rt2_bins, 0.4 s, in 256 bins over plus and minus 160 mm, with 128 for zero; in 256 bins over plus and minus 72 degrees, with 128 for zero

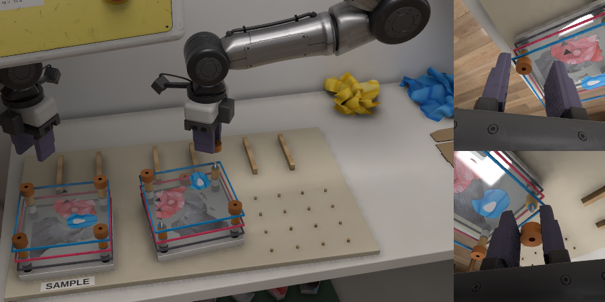R 104 -233 946, 0 0 -100, 79 -61 0, 24. L 164 74 965, 0 0 -100, -71 -71 0, 38. Base. Camera -801 46 1628, 76 -26 -60, -33 -94 0

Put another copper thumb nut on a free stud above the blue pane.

0 128 129 110 128 128 128 254 128 128 128 128 128 128 153 128 128 128
